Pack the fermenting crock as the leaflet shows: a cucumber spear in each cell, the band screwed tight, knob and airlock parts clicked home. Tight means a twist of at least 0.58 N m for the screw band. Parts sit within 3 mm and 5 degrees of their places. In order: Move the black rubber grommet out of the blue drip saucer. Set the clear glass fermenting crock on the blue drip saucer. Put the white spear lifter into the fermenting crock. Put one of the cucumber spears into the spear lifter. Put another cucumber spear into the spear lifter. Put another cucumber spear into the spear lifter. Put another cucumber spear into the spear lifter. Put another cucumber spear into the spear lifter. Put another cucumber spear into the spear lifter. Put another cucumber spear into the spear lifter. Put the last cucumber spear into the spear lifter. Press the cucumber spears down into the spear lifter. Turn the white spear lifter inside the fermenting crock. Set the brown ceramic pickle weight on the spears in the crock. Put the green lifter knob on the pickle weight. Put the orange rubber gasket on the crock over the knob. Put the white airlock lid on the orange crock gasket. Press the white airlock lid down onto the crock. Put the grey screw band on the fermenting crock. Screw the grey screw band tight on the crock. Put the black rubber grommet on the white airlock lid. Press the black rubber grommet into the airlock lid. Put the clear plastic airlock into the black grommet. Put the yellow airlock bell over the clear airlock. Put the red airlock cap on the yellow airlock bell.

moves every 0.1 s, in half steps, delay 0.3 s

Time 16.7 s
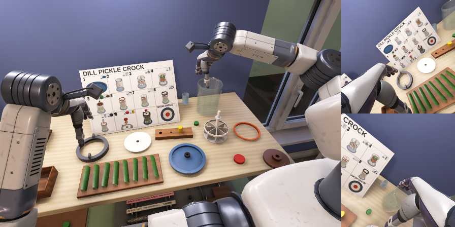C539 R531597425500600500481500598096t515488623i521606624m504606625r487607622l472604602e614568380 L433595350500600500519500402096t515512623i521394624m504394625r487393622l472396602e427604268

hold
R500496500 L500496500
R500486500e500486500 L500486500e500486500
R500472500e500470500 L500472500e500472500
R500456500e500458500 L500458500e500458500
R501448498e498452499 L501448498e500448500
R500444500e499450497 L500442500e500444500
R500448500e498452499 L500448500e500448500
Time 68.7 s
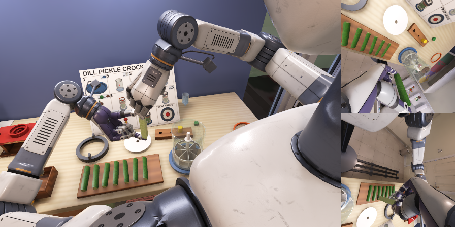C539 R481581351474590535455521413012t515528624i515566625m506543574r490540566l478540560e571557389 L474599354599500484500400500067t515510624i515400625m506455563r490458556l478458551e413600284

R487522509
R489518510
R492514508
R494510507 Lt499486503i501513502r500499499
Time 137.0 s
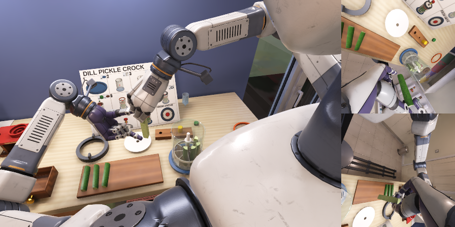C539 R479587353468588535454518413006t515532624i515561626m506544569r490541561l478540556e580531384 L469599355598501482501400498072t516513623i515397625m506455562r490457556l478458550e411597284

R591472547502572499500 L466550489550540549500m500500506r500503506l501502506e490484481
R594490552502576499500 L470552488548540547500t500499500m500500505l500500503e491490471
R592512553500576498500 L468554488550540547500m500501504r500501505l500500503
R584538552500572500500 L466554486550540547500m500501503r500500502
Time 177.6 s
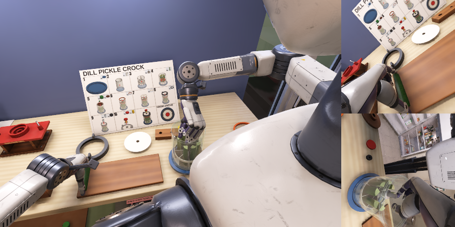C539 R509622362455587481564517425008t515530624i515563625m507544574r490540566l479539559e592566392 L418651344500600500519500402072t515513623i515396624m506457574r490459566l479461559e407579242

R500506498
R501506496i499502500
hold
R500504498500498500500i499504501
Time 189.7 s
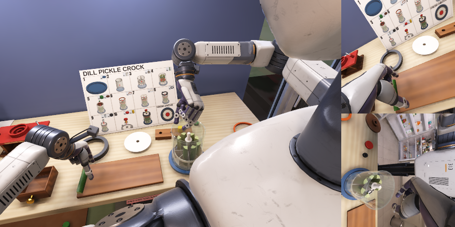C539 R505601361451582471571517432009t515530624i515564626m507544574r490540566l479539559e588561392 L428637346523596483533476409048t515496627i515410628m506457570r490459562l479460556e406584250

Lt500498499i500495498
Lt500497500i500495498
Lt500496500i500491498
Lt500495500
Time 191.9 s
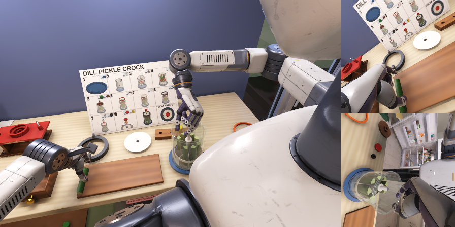C539 R507610362457581461582517445009t515530624i515564626m507544574r490540566l479539559e585566392 L421643344508599493525491404043t515485625i515399625m506457574r490459566l479461559e406580244

R497496497500506500500 L497498497501502502500t500527499i500488497
R491490494500516498500 L493496494503508505500
R482478489503532497500 L484492490508516508500t500519498
R473464483503550495500e516470500 L477490484512522511500
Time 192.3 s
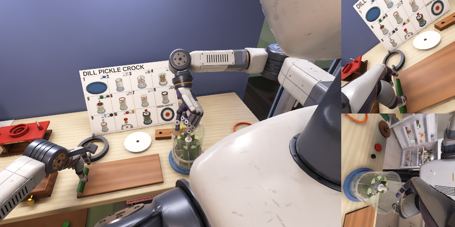C539 R507610362457581461582517445009t515530624i515564626m507544574r490540566l479539559e585566392 L421643344508599493525491404038t515485625i515407627m506457574r490459566l479461559e406580244

R464452477503568495500e521456499 L479496485512520511500
R457444473504578493500e521448497 L488508491507512506500
R453442472504584493500e512444495 L497512497
R449442473504586493500e504434491 L500510500500502500500
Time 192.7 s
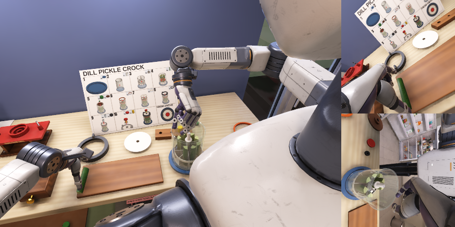C539 R503607360452583471570517430009t515530624i515564626m507544574r490540566l479539559e587563392 L418642343502600497517496401070t515511623i515396624m506457574r490459566l479461559e406576240

R449440473504586493500e494418484
R449440471504584493500e484400473
R451444472504580493500e476392465
R453450474503572495500e470392456
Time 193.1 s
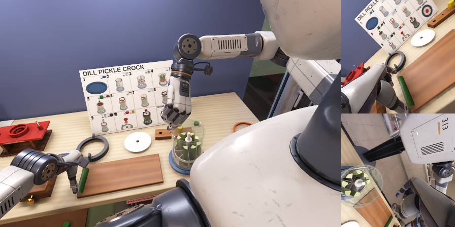C539 R494596356449586502524517404009t515530624i515564626m507544574r490540566l479539559e589551391 L416643342500600500511500401071t515512623i515396624m506457574r490459566l479461559e407574239

R464462481503556497500
R476474488502538499500
R487486495500522498500
hold
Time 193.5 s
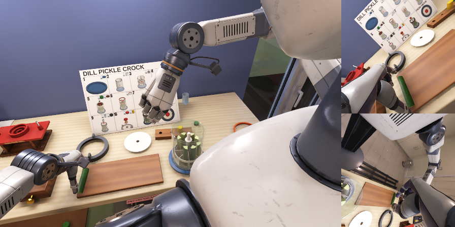C539 R485585352463588529472519406009t515530624i515564626m507544574r490540566l479539559e584531385 L416643342499600500511500401071t515512623i515396624m506457574r490459566l479461559e407574239

L500500500
hold
hold
hold
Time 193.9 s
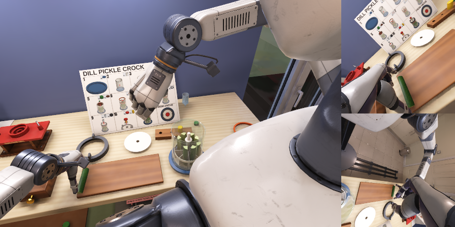C539 R482581350470588536455520413009t515530624i515564626m507544574r490540566l479539559e581523380 L416643342500600500511500401071t515512623i515396624m506457574r490459566l479461559e407574239

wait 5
L500508500
L500516500
L500526500
L500530500
L500528500
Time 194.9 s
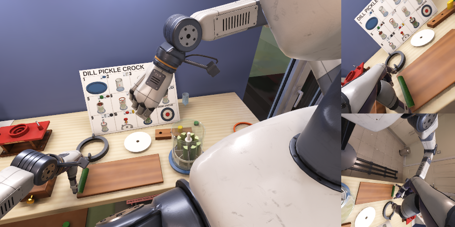C539 R482581351470588536456520413009t515530624i515564626m507544574r490540566l479539559e581523380 L416644342499600500511500401071t515512623i515396624m506457574r490459566l479461559e407574239

L500522500
L500514500
L500506500
hold
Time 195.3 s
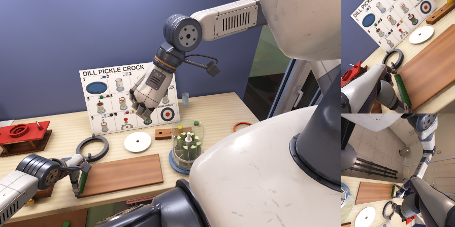C539 R482582351470588536456520413009t515530624i515564626m507544574r490540566l479539559e581523380 L416649342500600500511500401071t515512623i515396624m506457574r490459566l479461559e407577240

hold
Rt500497500i500503499 Lt500490501i500505501
hold
Ri500502500 Lt500495501i500501500
Lt500492503i500505502m500500499r500500499l500500499
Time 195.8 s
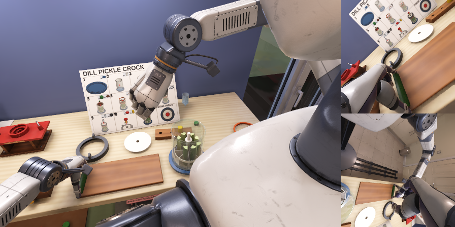C539 R482581351470588536456521413009t515530624i515564626m507544574r490540566l479539559e581523380 L416651342500600500511500401071t515512623i515396624m506457574r490459566l479461559e407577240

L500502500500500498500t499488503i500510503m500500497r500500497l500500497
Lt500484503i500511502
L500498500t500485503i500511503m500500497r500500497
R498496500502498500500 L500488500m500500497r500500497l501499498
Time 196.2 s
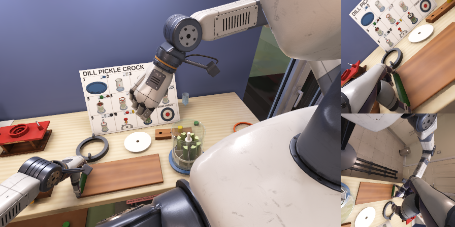C539 R482581351470588536456521413013t515527624i515566625m507544574r490540566l479539559e581523380 L416651342500600500511500401068t515510624i515398625m506457574r490459566l479461559e407577240

R498494500 L503472503499498498500m500500497l501499498
L518454509486488488500t500488502i500513503m500500497r500500497l501499498
R500498500 L540442514473476475500i500512503m500500497r499500497l500500498
L563434522460466461500
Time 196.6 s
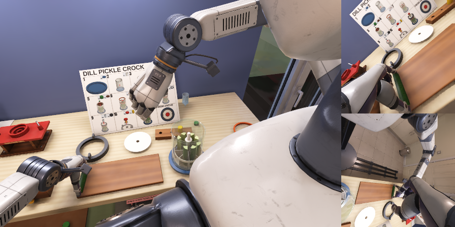C539 R482581351470588536456521413013t515527624i515566626m507544574r490540566l479539559e581523380 L416649342500600500511500401066t515508624i515397625m506457570r491459562l479460556e407577240

L574432524452462453500m500500497r500499497l500500498
L580432526446460450500
L581432524446458450500e502538610
L581434522444456449500i500513503m500499498r499499499l500499499
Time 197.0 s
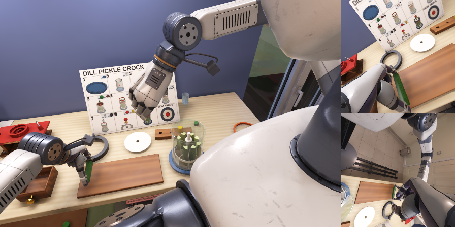C539 R482581350469588537456521413013t515527624i515566626m507544574r490540566l479539559e581523380 L428636344526594480528472408066t515508624i515397625m506456566r490459559l479460553e406584250

L580434520446456450500
L582436520446458450500
L582436520446458450500i500512503r500499499
L582438518446458450500
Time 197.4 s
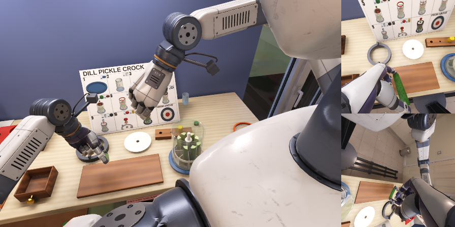C539 R482581351470588537456521413013t515527624i515566626m507544574r490540566l479539559e581523380 L443624348559572464535437431066t515508624i515397625m506456564r490458557l479459552e406590266

L581440516446458450500
L577444513450460453500
L567452510457466458500
L550464508468474470500
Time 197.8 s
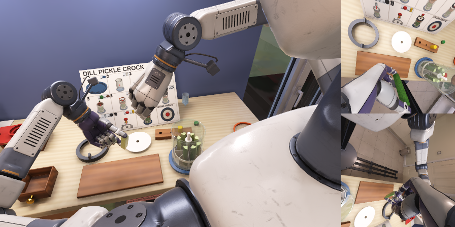C539 R482581351470588537456521413013t515527624i515566626m507544574r490540566l479539559e581523380 L461610352588534467523408468067t515508624i515398625m506455563r490457556l478458551e409593280

L532476504480484481500
L516488502490492489500
hold
hold
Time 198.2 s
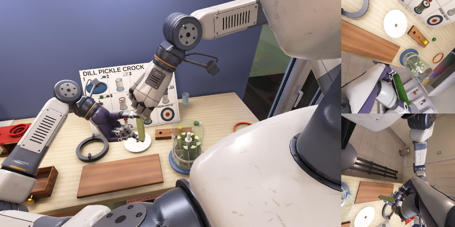C539 R482581351469588537456521413013t515527624i515566626m507544574r490540566l479539559e581523380 L473600354598503482503400497067t515508624i515398625m506455563r490457556l478458551e411597283

hold
R496508501
R491516504498500500500
R488522507499500498500
R485524511
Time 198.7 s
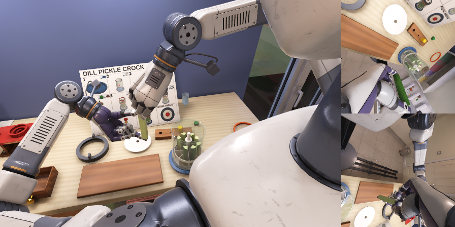C539 R482581351469588536456521413013t515527624i515566626m507544574r490540566l479539559e581523380 L474599354599499484499400499067t515508624i515398625m506455563r490457556l478458551e411597283

R487522509
R490518508
R495510505
hold
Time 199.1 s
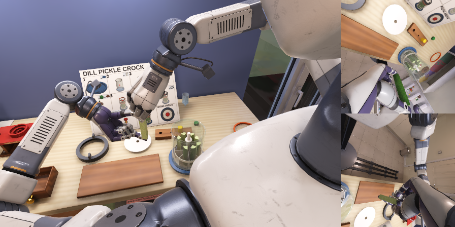C539 R479585352470589536457521412013t515527624i515566626m507544574r490540566l479539559e578526381 L474599354599499484499400499067t515508624i515398625m506455563r490457556l478458551e411597283

hold
hold
Rt500505500i500495500
hold
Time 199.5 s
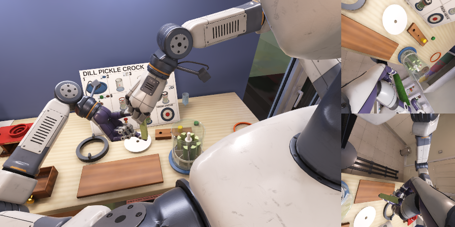C539 R478587353470588536457521412013t515527624i515566626m507544574r490540566l479539559e577527381 L474599354599499484499400499067t515508624i515398625m506455563r490457556l478458551e411597283

R500500500i500495500
Rt500504500i500496500
Rt501502500i501496499
Rt501503499i501495498m500500497r500500497l500500498
Rt501505499i501493498
Rm500500497l500500497
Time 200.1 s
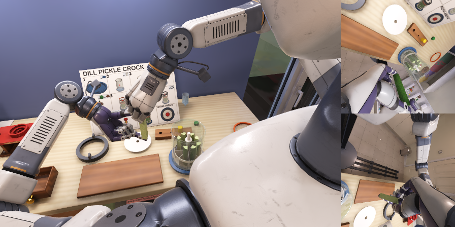C539 R478587353470588536457521412007t515531624i515562626m507544574r490540566l479539559e577527381 L474599354599499484499400499067t515508624i515398625m506455563r490457556l478458551e411597283

Rm500500497r499500497
Rt500505499i501495499m500500497l500501498
hold
Lt500491502i499509502
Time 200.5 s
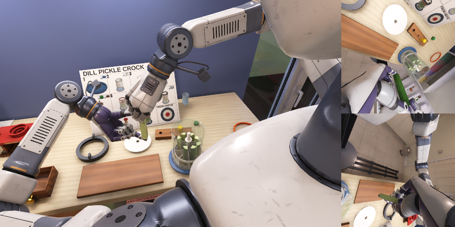C539 R478587353470588536457521412006t515532625i516561626m507544571r491540563l479539557e577527381 L474599354599499484499400499067t515508624i515398625m506455563r490457556l478458551e411597283

L498500500t500497501i500503501
L498500501t500501500i500499500
L496500501t500502500i501496499
L496502501t500503499i500497499
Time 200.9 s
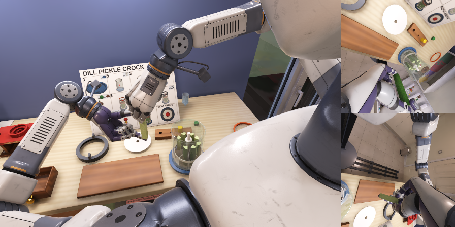C539 R478587353470588536457521412006t515532625i516561626m507544569r490540561l478540555e577527381 L474599354599499484499400499067t515509624i515398625m506455563r490457556l478458551e411597283

L487502501
R502500500 L474502504502502500500m500501503r500501502l500501502
R513498499500496500500 L451500508511510505500m500500506r500503503l500502504
R525496500500490500500e523504506 L433500512525522508500m500500506r500502506l500501503
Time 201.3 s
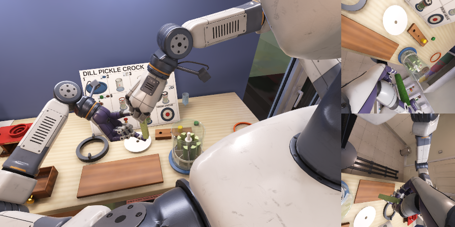C539 R478587353470588536457521412005t515532625i516561626m507544569r490540561l478540555e577527381 L474599354599499484499400499072t515512623i516395624m506455563r490457556l478458551e411597283

R537490507500472500500e533524516 L437498513542538514500t500499500m500500506r500501504l501502503e498474526
R545484519500452500500e537546526 L452500513553548519500m500500505l501502503e493458527
R551480527500434500500e534560529 L465498510559554521500m500501504r500500502e489450520
R554476530500424502500e525558525 L472498505559556521500m500500503r500500502l500500502e492462515
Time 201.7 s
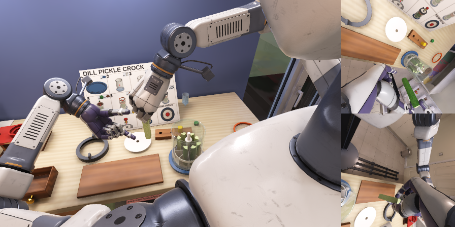C539 R481586353469588535461521410005t515532625i516561626m507544569r490540561l478540555e579527382 L463599356597505474502401488073t516513623i515395624m506456569r490460561l478460555e411596285

R554476530498420500500e516550520 L475498502559556521500r500500502e496478509
R554480530500418500500e505540514 L475498500561556521500r500500502l500499501
R551494529500418500500e493536511 L475498500561556521500r500500502l501499501
R549510528500420500500e487536509 L475498500561556521500r500500502l501500501
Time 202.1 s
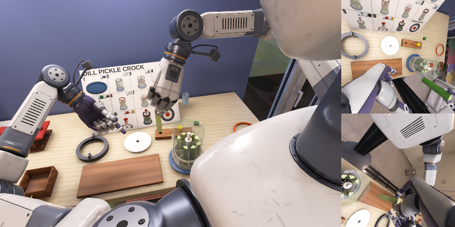C539 R491582357456588518503521402005t515532625i516561626m507544569r490540561l478540555e586537387 L455600356579533449503414449071t516512623i515395624m506457574r490460563l479462558e410588289

R545534527500420498500e484538508 L478498499559556519500
R539560524500424498500e480542507 L478498497559556519500l500500501
R525592516500448498500t501505499r500501499e485552509 L477498494561556519500
R511616507500476498500e496560509 L475500492561556521500
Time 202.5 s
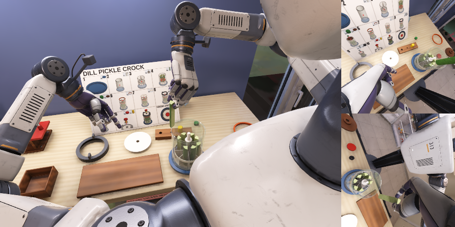C539 R501582362452587492554522419005t515532625i516560626m507544569r490540561l478540555e587545389 L450601356551565444488441420072t516512623i515395624m506456574r490460566l479461559e409586289

R502618500e498560508 L477502492559554521500
R500606500e503550505 L477502492559554519500
R500576500 L477502492555550518500e495514445
R500546500 L480504491548544516500
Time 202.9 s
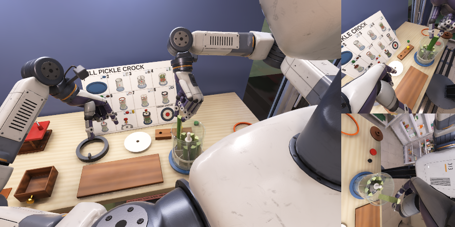C539 R505600364457588478576521438005t515532625i516561626m507544569r490541561l478540555e585555391 L444602356522590463461473412072t516512623i515395624m506456574r490460566l479461560e407586282

R500520500 L485502494536534513500
R500508500 L491502496523522508500
L496500499512512503500
R500500500
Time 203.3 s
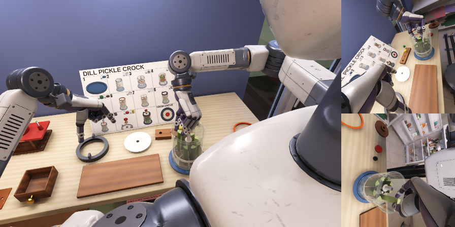C539 R505614364457588478576521438005t515532625i516561626m507544569r490541561l478540555e585563392 L439603356503600493436496423072t516512623i515395624m506456574r490460566l479461560e406588272

hold
hold
hold
R500500500498500500500
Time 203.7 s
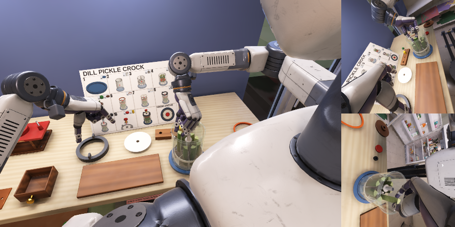C539 R506614364458588478576521438005t515532625i516561626m507544569r490541561l478540555e585563392 L438603356500600501430500429072t516512623i515395624m506456574r490460566l479461560e406588268

R498502500496502499500t502504499i500496499
R498502500495504497500t501504499r500500501
R498502500495504497500m500500501l501499501
R498504500t500503499i500496499
R498510500r500500501
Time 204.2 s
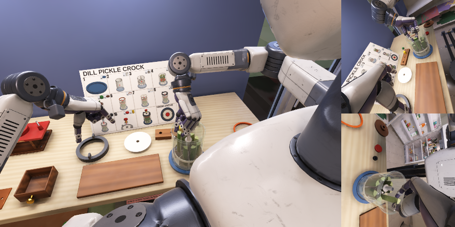C539 R505615364458588477575519437005t516532625i516561626m507544569r490541561l478540555e584564392 L438603356500600500430500428072t516512623i515395624m506456574r490460566l479461560e406588268

R500516500l500500501
R502522500500502500500i501497499m500500501r500500501
R502530500
R500534500
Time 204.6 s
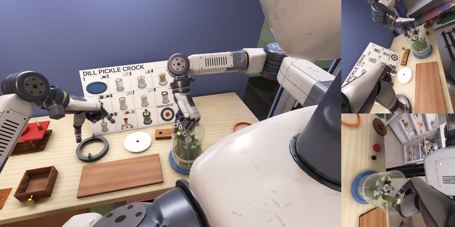C539 R505616364459588476575518436006t516532624i515561626m507544570r490541562l479539556e584565392 L438603356500600500430500428072t516512623i515395624m506456574r490460566l479461560e406588268

R500536500i500497499
R500536500e498512500
R500530500
R500522502
